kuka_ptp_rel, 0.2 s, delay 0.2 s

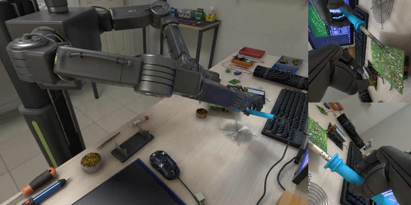R joints 88 10 -128 48 28 4 69, 744 -27 104, 45 12 -89, 59 71 39, 16, tips 13 23 104, 18 51 105, 4 51 105, -11 51 102, -23 47 92. L joints 97 20 -122 95 31 -70 50, 623 114 130, 41 64 -64, -83 55 2, 6, tips 13 -26 104, 13 -53 105, 5 -37 63, -9 -34 55, -19 -34 49. Torso joints 670. Base. Camera 402 -636 553, -5 82 -57, 100 6 -1

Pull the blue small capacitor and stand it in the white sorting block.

R: PTP_REL {A1 -0.18, A2 0.01, A3 0.22, A4 -0.22, A5 -0.03, A6 0.29, A7 -0.30}
R: GRIP(1.2)
L: PTP_REL {A1 -5.09, A2 -7.20, A3 -2.69, A4 -8.57, A5 -1.97, A6 -3.08, A7 -0.52}
L: GRIP(6.1)
